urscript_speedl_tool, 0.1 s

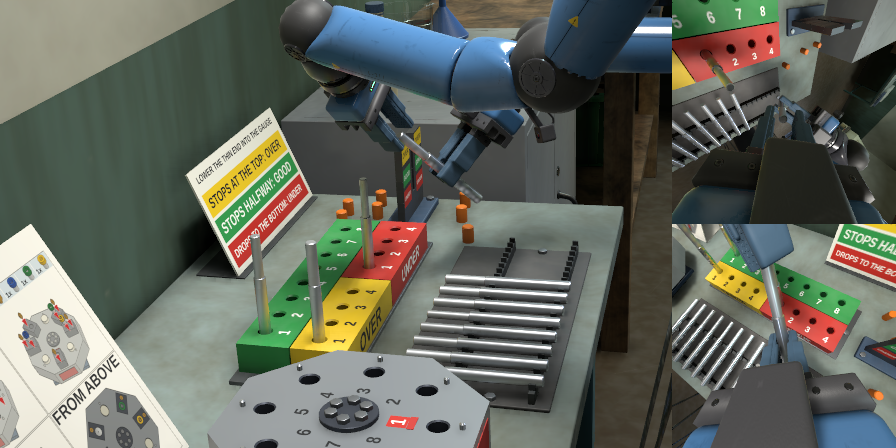R 112 528 1477, -66 71 -26, -39 -2 92, 14. L 46 455 1448, 45 76 46, 42 -64 65, 28. Base. Camera 681, -3 37 93, 100 8 0

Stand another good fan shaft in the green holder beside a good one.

speedl(in_tool([0.000, 0.000, 0.000, 0.00, 0.00, 0.00]), a=5) # right
rq_move(255) # right
speedl(in_tool([-0.022, -0.002, 0.075, 0.00, -0.03, 0.03]), a=5) # left
rq_move(180) # left
set_base([0.000, 0.000, 0.00])
